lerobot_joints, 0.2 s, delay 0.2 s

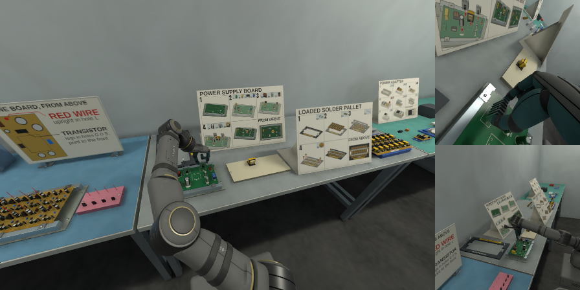R joints -62 60 -87 67 24 93 79, 516 72 71, 1 0 -100, 0 -100 0, 14, tips 13 21 105, 13 57 106, 5 38 54. Torso joints 341. Base. Camera 24 137 528, 78 -21 -60, -26 -97 0
{"j1.pos": -62.2, "j2.pos": 59.5, "j3.pos": -87.2, "j4.pos": 67.4, "j5.pos": 24.0, "j6.pos": 92.5, "j7.pos": 79.3, "grip.pos": 17, "thumb_x.pos": 12.7, "thumb_y.pos": 20.7, "thumb_z.pos": 104.8, "index_x.pos": 13.2, "index_y.pos": 56.7, "index_z.pos": 105.9, "middle_x.pos": 5.5, "middle_y.pos": 37.9, "middle_z.pos": 54.1, "t1.pos": 340.9, "forward.pos": 0.0, "left.pos": 0.0, "turn_left.pos": 0.0}

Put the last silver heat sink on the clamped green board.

{"j1.pos": -61.9, "j2.pos": 59.8, "j3.pos": -86.8, "j4.pos": 67.3, "j5.pos": 24.1, "j6.pos": 92.7, "j7.pos": 79.4, "grip.pos": 0, "thumb_x.pos": 13.6, "thumb_y.pos": 29.2, "thumb_z.pos": 103.0, "index_x.pos": 14.2, "index_y.pos": 47.6, "index_z.pos": 103.8, "middle_x.pos": 5.5, "middle_y.pos": 37.9, "middle_z.pos": 54.0, "t1.pos": 340.9, "forward.pos": 0.1, "left.pos": 0.0, "turn_left.pos": 0.0}
